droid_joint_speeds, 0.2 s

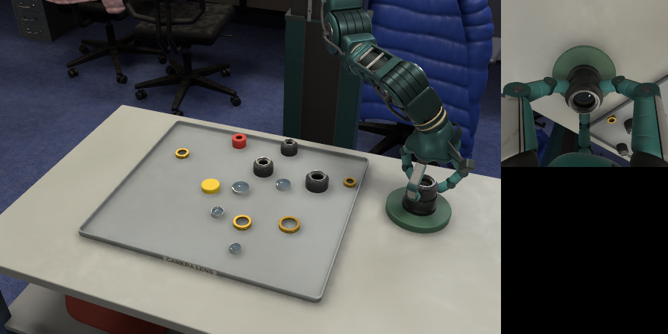R joints -34 34 66 37 -85 113, 465 336 65, -1 -1 -100, 23 -97 1, 49, tips 0 -34 143, 28 16 144, -27 16 139. Torso joints 793. Base. Camera 1368 308 755, -75 -28 -60, -34 94 -1

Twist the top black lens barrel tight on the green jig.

[-0.21, -0.43, 0.76, -1.02, 0.89, 2.21, 0.77, 0.000, -0.022, 0.006, 0.031, 0.014, 0.016, -0.036, 0.017, 0.018, 0.000, 0.000, 0.000, 0.00]
